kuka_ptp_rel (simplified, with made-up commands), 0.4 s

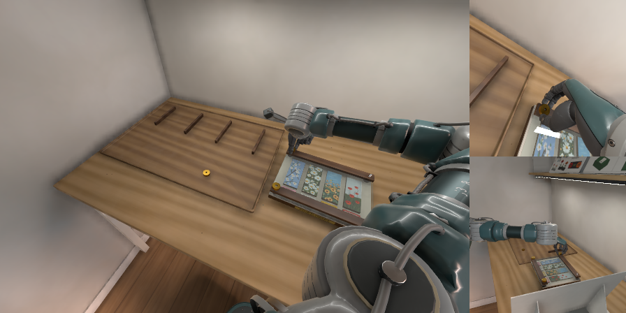R joints 84 99 -97 113 48 -77 95, 382 -541 65, 1 1 -100, 32 -95 -1, 17, tips 14 29 124, 23 62 125, 6 61 125, -10 43 56, -22 42 51. Torso joints 630. Base. Head -38 46. Camera 114 -55 552, 55 -42 -72, -61 -79 0

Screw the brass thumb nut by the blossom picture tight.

PTP_REL {A1 -0.86, A2 -14.71, A3 1.99, A4 -16.29, A5 15.58, A6 -26.10, A7 41.08}
GRIP(2.3)
SET_torso({t1 6.0})
